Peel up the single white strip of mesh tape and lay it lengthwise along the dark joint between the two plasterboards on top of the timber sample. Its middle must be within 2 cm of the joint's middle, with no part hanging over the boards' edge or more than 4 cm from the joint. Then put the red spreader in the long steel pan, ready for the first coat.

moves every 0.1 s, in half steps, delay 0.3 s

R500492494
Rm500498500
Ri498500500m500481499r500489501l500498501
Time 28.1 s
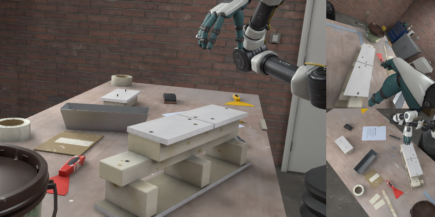C515 R541520502500600500416500446096t515488623i521606624m504606625r487607622l472604602e577531567

Ri496500500m500456485r500458494l502476507
Ri495500500m502445462r502437467l506446496
R503494494m502459456r503449447l507439468
Ri498500500m502482469r502477457l505461455
Rl501489465
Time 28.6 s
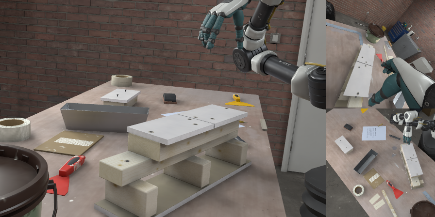C515 R541520502500600500416500446080t515488623i517606624m504561609r488563614l474577609e576531567

Rm500499494r500500496l500500486
Rm500500495r500500498l500502495
Rr500500498l500501497
R497494494499502499500r500500498
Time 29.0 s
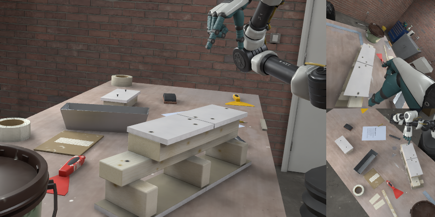C515 R541520502500600500416500446072t515488623i516605624m506543578r490540571l478538563e577531567

R492496494497506494500r500500498l501500498
R486498494495512491500r500500498e503494500
R481502493494516487500e507490502
R476504495491520484500r500501499e507484502
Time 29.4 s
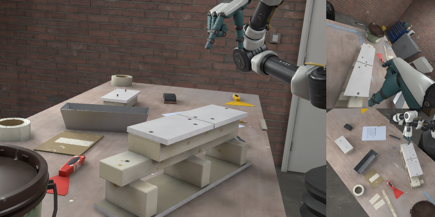C515 R540520502502600499415501447072t515488623i515605624m506544574r490540568l478539560e576530567

R471506494491526481500r500501499e506484500
R464508493490530480500e504482499
R458512495490534477500e503478497
R451516496488538475500e502476496
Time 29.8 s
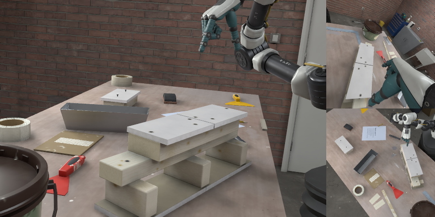C515 R536522502512599493409508459072t515488623i515605624m506543574r490540567l479539560e578528567

R448520499490544477500e500474494
R443524500491546475500e498472491
R439528504493550477500e495470488
R434532508494552478500e489468485
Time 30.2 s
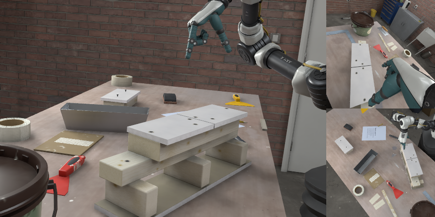C515 R527526501525595481404522482072t515488623i515605624m506543574r490540566l479539560e580522567

R434536511497554479500e488470484
R434538514498554480500e485468481
R434538517499556484500
R434542519502554487500
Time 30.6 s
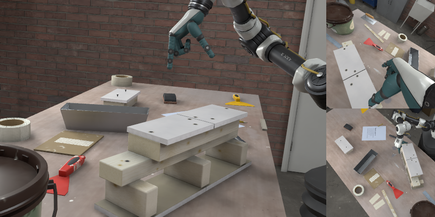C515 R515533503531589467408537514072t515488623i515606624m506543574r490540566l479539560e579515564

R437542522506552489500
R441542524508550490500
R445540526507548493500
R449538524507544496500
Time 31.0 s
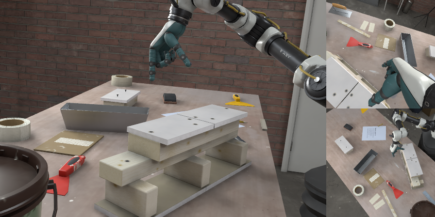C515 R502542507526586457424546546072t515488623i515606624m506543574r490540566l479539560e576507559

R455536525509540498500
R459532523508536500500
R465528521508530500500
R469524517508526500500
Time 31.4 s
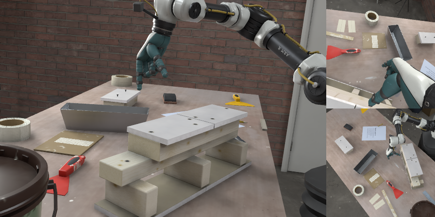C515 R490550512516588455444546569072t515488623i515606624m506543574r490540566l479539560e571502553

R477518513507522502500
R482514510506516503500
R490508509504510502500
R494504505503506500500
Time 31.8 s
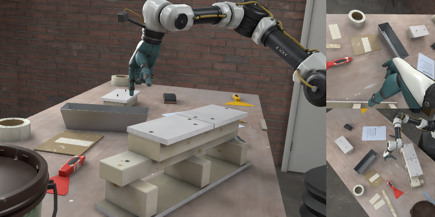C515 R483556516508590457458542580072t515488623i515606624m506543574r490540566l479539560e567499548

R500500500501504501500
hold
R504496499
hold
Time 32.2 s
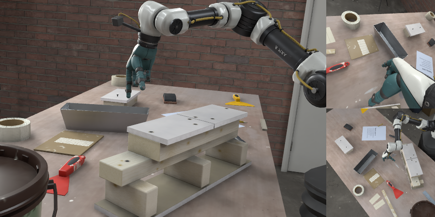C515 R481558517505591459462540583072t515488623i515606624m506543574r490540566l479539560e566499546

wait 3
R504494499
R506492497
hold
hold
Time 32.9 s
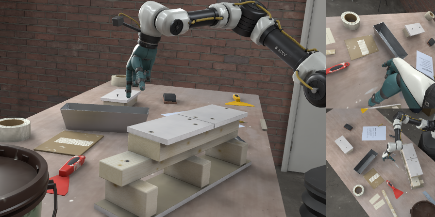C515 R481558517505591459462540584072t515488623i515606624m506543574r490540566l479539560e566499547

hold
R494506505501506501500t500506502i500494502
R484516512506514503500t500512501i500489501
R471528518510524505500i500488501
R459534523512530508500t500511499i500489496
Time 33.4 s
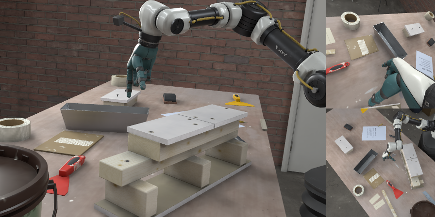C515 R481558517504591459462540584072t515488623i515605624m506543574r490540566l479539560e566499547

R453542526517534509500t500509495i500488489
R452544527517536509500t500511488i500488483
R453546526518536511500t501513488i500493495
R454546523516534512500t501515496i501489499m500500498r500500498l500500498
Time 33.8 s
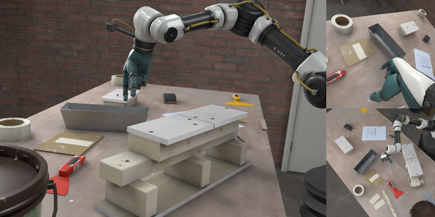C515 R474564521495593465476533591049t515502624i516589623m506543574r490540566l479539560e560499540

R455548519518530516500t500502495i500499497m500500501r500500499l500499500
R454550518519528518500t499504496i500496497m501500500l500499500
R457554515519526518500t500512494i501490496m500500498r500500498l500500498
R458554514519524518500t500499500i500501500m500501500r500500501l500501500
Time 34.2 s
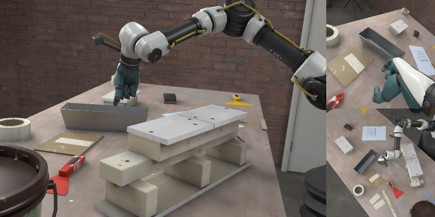C515 R464574527481596479496521598025t516519614i516575614m506544573r490540565l479539559e551500528

R461554508516520518500t501505499i501495495m500500498r500500499l500501499
R463556504515516519500t500490498i499510498m500500502r500500502l500500502
R467556500515512519500t500493498i499507499r500500501
R473556497513510518500
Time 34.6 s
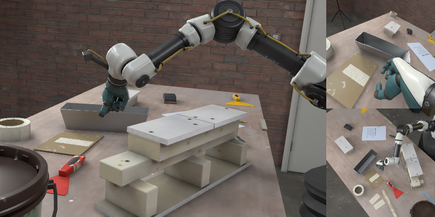C515 R454586530468595495511509599020t516523610i516571610m506544573r490540565l479539558e542507516

R479548495511508515500
R485540495508506512500
R492522497505504509500
R499506499501502504500
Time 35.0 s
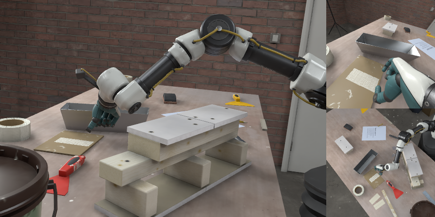C515 R446597531457590507519501598030t516516608i516579608m506544574r490540566l478539560e535517507

R504496499
hold
hold
R504504496
